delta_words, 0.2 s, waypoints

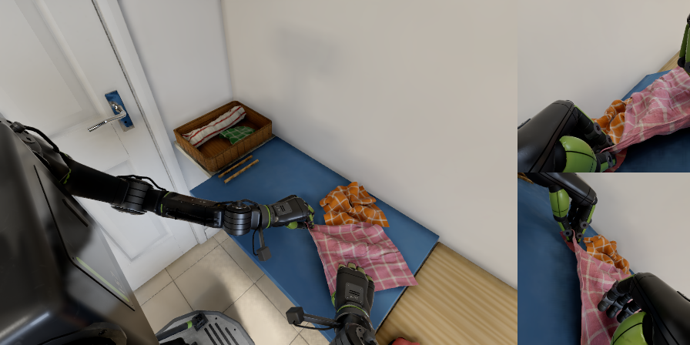R 168 644 227, 10 95 28, 33 -30 89, 43, tips 14 17 125, 21 75 125, 4 75 125, -13 75 121, -28 78 109. L 112 626 396, 50 85 18, -80 53 -28, 0, tips 15 -41 125, 22 -52 126, 4 -48 126, -12 -47 122, -28 -49 109. Base. Camera 669, -3 72 69, 100 4 0

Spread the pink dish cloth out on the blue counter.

R down 7 tipnear 4 cw 1 tipleft 2 open 7t503493501i500500500m500500499l500499500 L right 2 near 3 tipaway 0t503476490i497515494m501508496r500500500l500500500 B500500500
